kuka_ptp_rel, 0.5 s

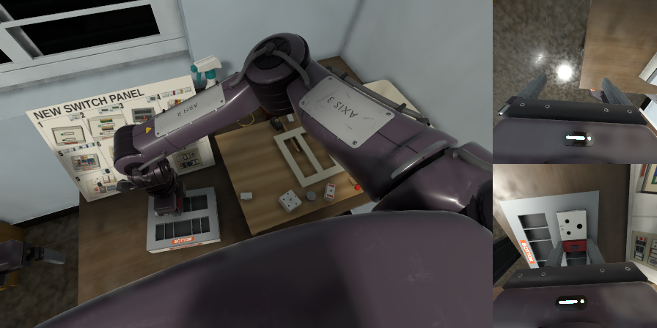R joints 84 -7 -115 78 -65 -1 97, 400 92 63, 0 0 -100, 98 -18 0, 44. L joints 95 92 -113 116 -73 -8 112, 333 422 126, 0 0 -100, 0 -100 0, 110. Torso joints 743. Base. Head -20 60. Camera 118 -19 697, 47 -17 -87, -34 -94 0

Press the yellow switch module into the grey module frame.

R: PTP_REL {A1 0.56, A2 0.41, A3 0.53, A4 0.83, A5 -0.55, A6 0.14, A7 0.30}
R: GRIP(58.9)
L: PTP_REL {A1 -0.03, A2 0.01, A3 -0.03, A4 0.02, A5 0.06, A6 -0.04, A7 0.00}
